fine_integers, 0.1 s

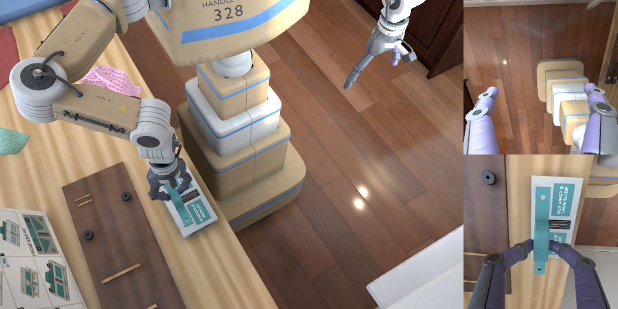R 336 -360 826, 1 0 -100, 0 100 0, 16, tips 0 -16 145, 0 16 146. L 356 200 972, 0 0 -100, 0 -100 0, 126, tips 0 75 146, 0 -74 147. Base. Camera 797 -446 1778, -44 24 -86, 50 87 -1
33572,-35983,82613,11,31281,-9,1564,0,-1586,14531,0,1638,14595,35644,19982,97194,-31415,-11,42,12610,0,7456,14602,0,-7401,14657,0,0,0

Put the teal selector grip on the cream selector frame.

32496,-34925,81156,-41,31392,96,100,0,383,13612,0,-1309,13091,35668,19988,97164,-31409,-9,12,12610,0,7456,14602,0,-7401,14657,0,0,-1
